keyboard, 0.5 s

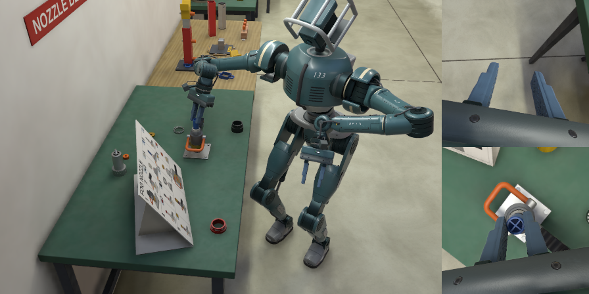R -114 943 1476, -27 93 -25, -69 0 72, 22. L 308 977 1113, -23 77 -60, -93 1 37, 44. Base. Camera 1114, -1 59 80, 100 1 0

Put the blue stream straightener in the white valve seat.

R> f19 s1 q6 x22
